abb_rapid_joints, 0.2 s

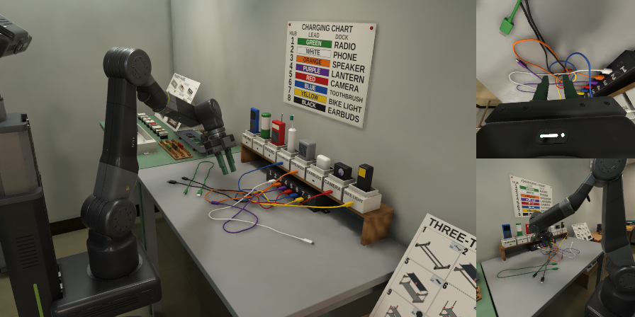R joints -31 23 95 -29 72 116, 493 73 93, 14 -45 -88, 96 29 0, 28. Torso joints 279. Base. Camera -68 -1038 610, 44 82 -36, 88 -47 1
MoveAbsJ [-30.9,23.2,94.5,-29.0,72.0,115.9], vmax, fine, tool0;
g_MoveTo 27.8;
Set_torso [278.6];
Set_base [0.0,0.0,0.0];

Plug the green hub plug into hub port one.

MoveAbsJ [-33.5,24.9,93.4,-23.2,79.2,131.8], vmax, fine, tool0;
